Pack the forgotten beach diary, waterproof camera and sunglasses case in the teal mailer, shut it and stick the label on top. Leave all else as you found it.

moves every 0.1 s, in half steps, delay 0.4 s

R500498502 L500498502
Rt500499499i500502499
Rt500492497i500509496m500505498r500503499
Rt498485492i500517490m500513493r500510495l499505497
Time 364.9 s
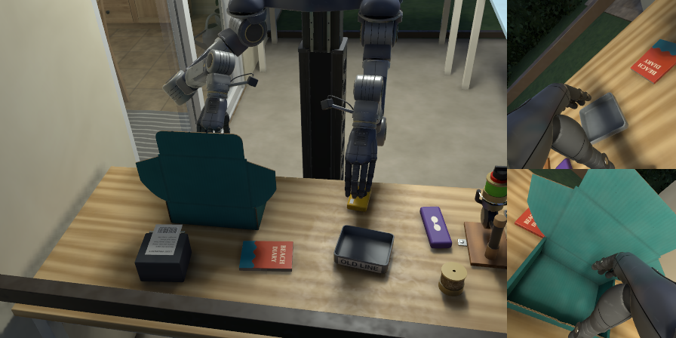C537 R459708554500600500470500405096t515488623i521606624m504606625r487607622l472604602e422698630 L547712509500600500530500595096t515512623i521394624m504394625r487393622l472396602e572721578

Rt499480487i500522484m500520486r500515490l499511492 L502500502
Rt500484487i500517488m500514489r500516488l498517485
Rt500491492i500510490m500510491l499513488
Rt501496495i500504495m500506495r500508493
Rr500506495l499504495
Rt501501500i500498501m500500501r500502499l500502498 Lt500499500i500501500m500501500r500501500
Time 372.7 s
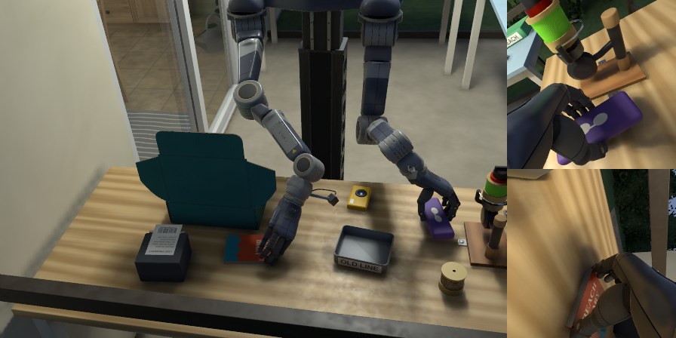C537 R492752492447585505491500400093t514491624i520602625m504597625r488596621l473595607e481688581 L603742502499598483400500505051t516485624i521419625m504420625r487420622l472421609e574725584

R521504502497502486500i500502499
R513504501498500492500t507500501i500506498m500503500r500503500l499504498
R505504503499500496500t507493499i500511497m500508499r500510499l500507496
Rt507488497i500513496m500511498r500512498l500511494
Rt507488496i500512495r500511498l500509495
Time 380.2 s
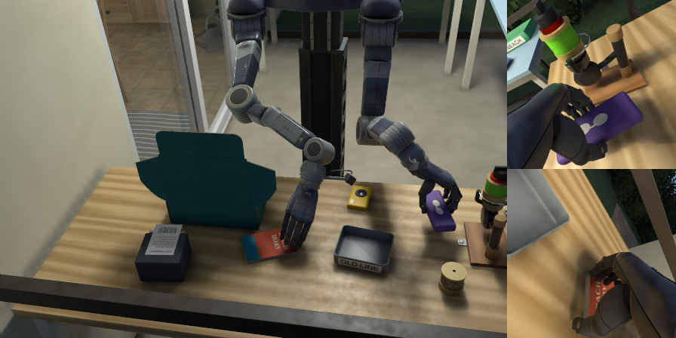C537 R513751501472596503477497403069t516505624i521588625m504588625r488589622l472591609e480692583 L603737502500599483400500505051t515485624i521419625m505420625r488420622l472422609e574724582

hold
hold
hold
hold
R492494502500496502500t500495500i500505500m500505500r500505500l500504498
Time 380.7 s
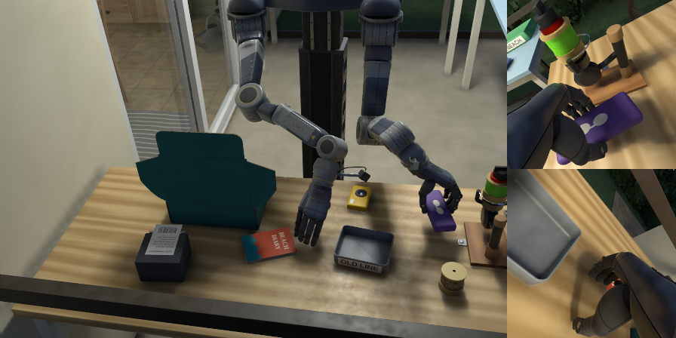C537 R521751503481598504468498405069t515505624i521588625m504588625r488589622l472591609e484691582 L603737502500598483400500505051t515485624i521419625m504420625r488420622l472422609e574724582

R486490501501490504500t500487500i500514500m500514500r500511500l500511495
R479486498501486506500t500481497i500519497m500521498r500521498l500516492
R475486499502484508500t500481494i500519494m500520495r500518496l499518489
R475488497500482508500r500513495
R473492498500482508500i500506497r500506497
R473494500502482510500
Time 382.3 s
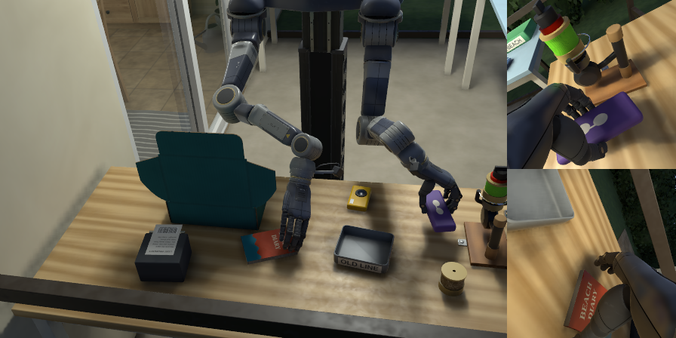C537 R504748500462592494509497400096t515480619i521614620m504614620r487615617l472609599e465692586 L603737502499599483400500505051t515485624i521419625m504420625r488420622l472422609e574724582

R498518502e502500500
R500510502
hold
hold
Rt500504502i500496502m500496502r500496503l500493505
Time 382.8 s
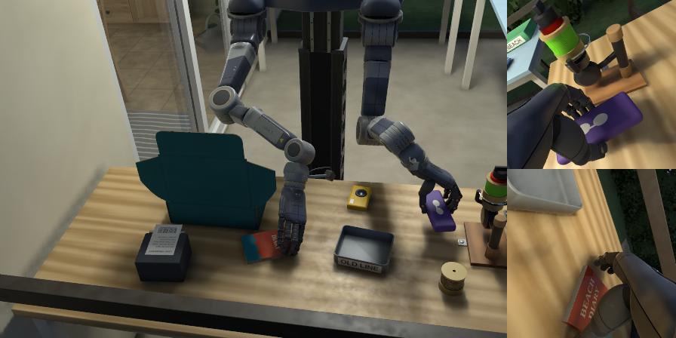C537 R501752500460591492515497401096t515480619i521614620m504614620r487615617l472609599e463693587 L603737502500599483400500505051t515485624i521419625m504420625r488420622l472422609e574724582

Rt500511506i500488506m500489505r500488505l500492505
Rt500511505m500489504r500487504
Rt500510503i500489503m500490502r500488502l500496502
Rt500499500i500501500m500503500r500499500l499502499
Rt500505501i499500500m500503500
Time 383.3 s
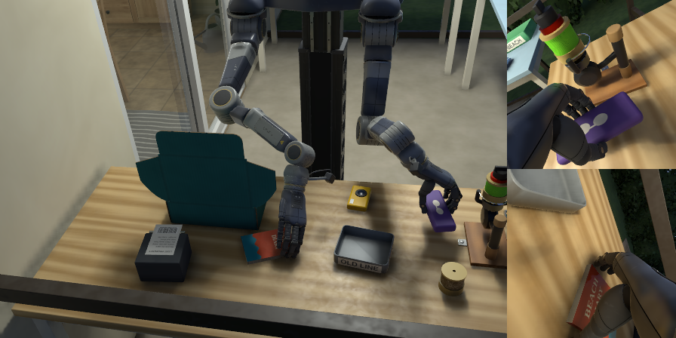C537 R501753500460591491514497401096t515484621i521610622m504610623r487610620l472602603e464694587 L603737502500599483400500505051t515485624i521419625m504420625r488420622l472422609e574724582

Rt500513503i500497501m500501500
Rt500516503i500492502m500497500
R500498502t500516503i500490503m500493501r500499500
R511498504500504500500t500520504i500487503m500492501r500494500l500497502
R524498505500508500500m500494501
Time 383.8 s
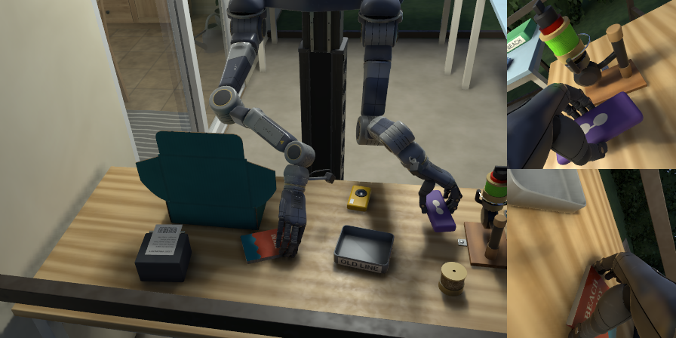C537 R501753500460591491514497401096t515491624i521605624m504606625r487603622l472600605e464694587 L603737502500599483400500505051t515485624i521419625m504420625r488420622l472422609e574724582

R540496506500510500500
R549498508500514500500t503520504r500498500
R551498509498514500500
R551498509498514500500
R551498507500516500500
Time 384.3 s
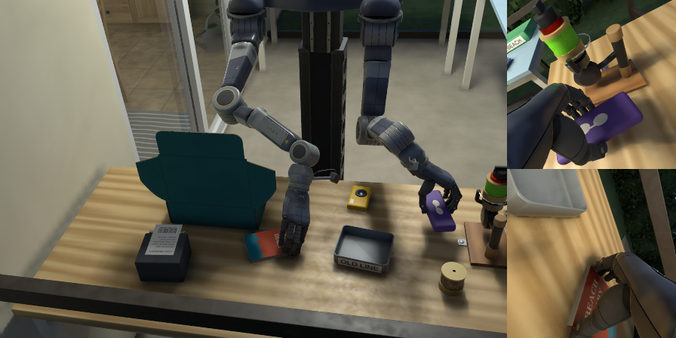C537 R506753501460591494509497400096t513492624i521603625m504603625r487598621l472597606e469693585 L603737502500599483400500505051t515485624i521419625m504420625r488420622l472422609e574724582

R548498506500514500500
R540500506500512500500
R528498506498510500500t502514503i499491502m500495500
R515498505t501505501i500497501m500498500
Rt500499500i500501500m500501500r500501500l500501500
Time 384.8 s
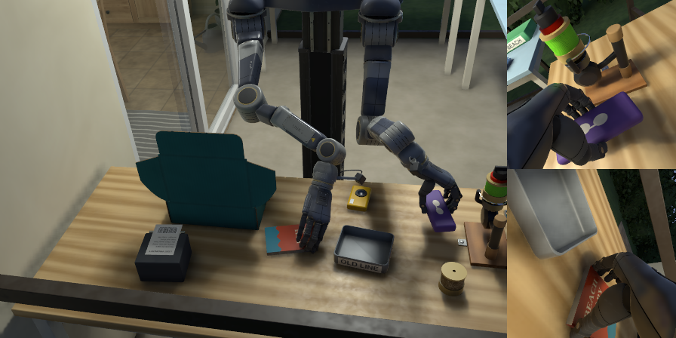C537 R520753502459591499495497400096t514492624i521604625m504603625r487597621l472597606e486691583 L603737502500599483400500505051t515485624i521419625m504420625r488420622l472422609e574724582

Rt499498499i500502499m500503500r500503500l500502499
Rt499497499i500502499m500504500r500504500l500503499
Rt500496499i500503499m500505499r500505500l500504498
Rt500489494i500507495m500509495r500516495l500510494
Rt501491495i500512493m500507496
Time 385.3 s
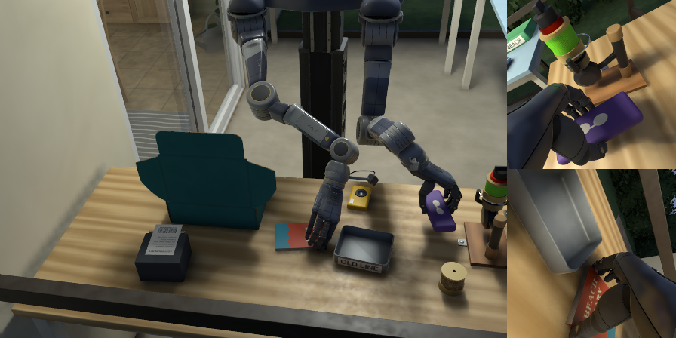C537 R525753503459591500491496400096t515490624i521606624m504604625r487598621l472598606e492690583 L603737502500599483400500505051t515485624i521419625m504420625r488420622l472422609e574724582

Ri500507496
Rr500503499l500504497
Rl500504497
hold
Rt500500499
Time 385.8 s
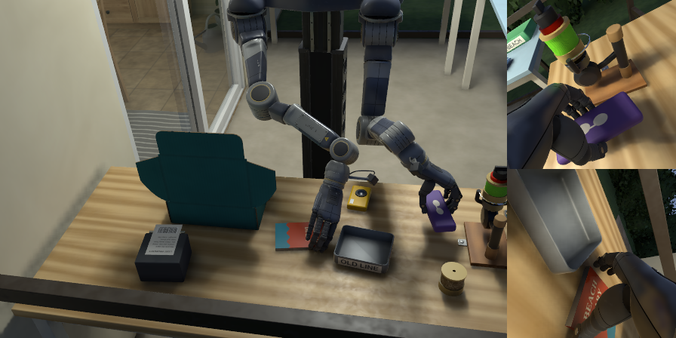C537 R524753503459591500491496400096t515479618i521613620m504614621r487614617l472606601e491690583 L603737502499599483400500505051t515485624i521419625m504420625r488420622l472422609e574724582

Rl499504497
hold
R497492503501500496500
R490486502500498490500
R478488503500496480500
R466496503500496471500e415514506
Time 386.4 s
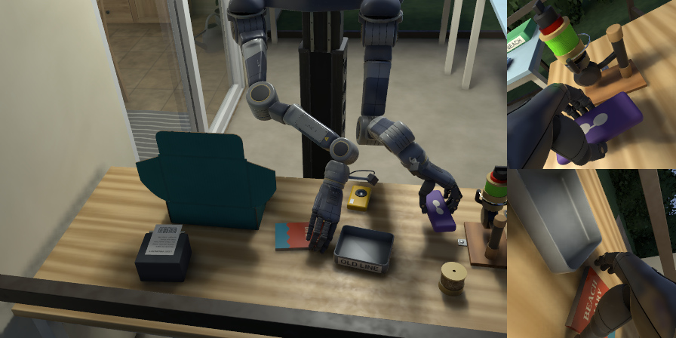C537 R524753503459591500491496400096t515480618i521614619m504614621r487615617l473609599e491690583 L603737502499599483400500505051t515485624i521419625m504420625r488420622l472422609e574724582

R462496504501496467500
R464496504501494467500
R472496502500496473500
R482498502500498482500
hold
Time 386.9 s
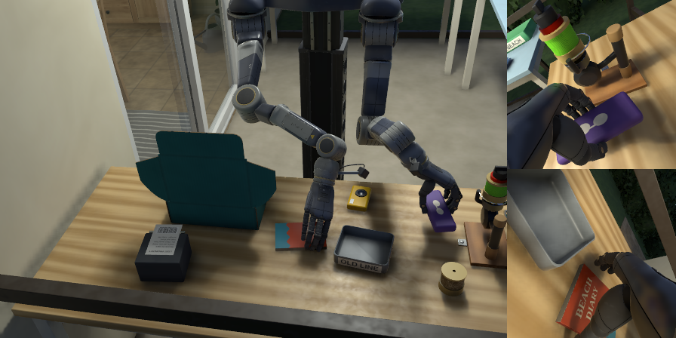C537 R520751503475597500493498400096t515480618i521614619m504614621r487615617l472610598e474693584 L603737502499599483400500505051t515485624i521419625m504420625r488420622l472422609e574724582

R497500503500500498500
Lt500482497i500509500l499502500
hold
hold
R497502503500500498500
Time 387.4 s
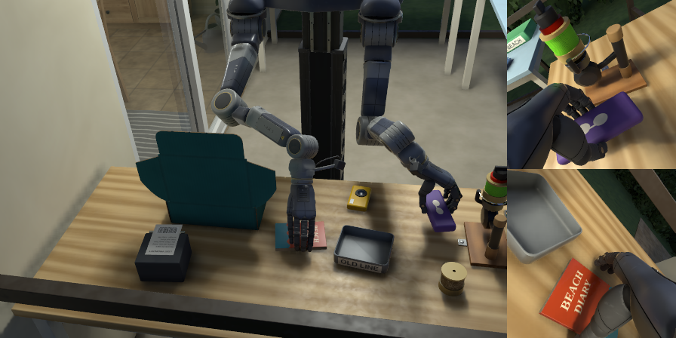C537 R515751503493600499496499400096t515480618i521614619m504614621r487615617l472610598e465697588 L603737502500599483400500505051t515485624i521419625m504420625r488420622l472422609e574724582

R491508506499500496500
R487510507499498496500
R489510506499498496500
R493506506
hold
